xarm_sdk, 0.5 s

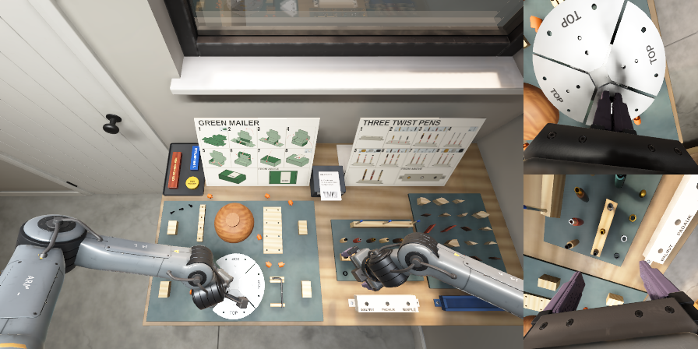R 219 -299 990, 0 0 -100, -86 -51 0, 94. L 166 131 938, 0 0 -100, -82 57 0, 8. Base. Head 0 69. Camera 216 0 1814, 36 0 -93, 0 -100 0
right.set_servo_cartesian([219.2, -299.4, 989.8, -180.0, 0.1, -59.2])
right.set_gripper_position(850)
left.set_servo_cartesian([165.9, 130.6, 937.6, -179.9, -0.2, -124.7])
left.set_gripper_position(71)
base.move(0.0, 0.0, 0.0)
head.move(0.0, 68.7)

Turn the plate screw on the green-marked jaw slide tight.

right.set_servo_cartesian([218.9, -299.1, 989.9, -180.0, 0.1, -59.2])
left.set_servo_cartesian([166.9, 130.5, 936.6, -179.8, -0.1, -124.2])
left.set_gripper_position(179)
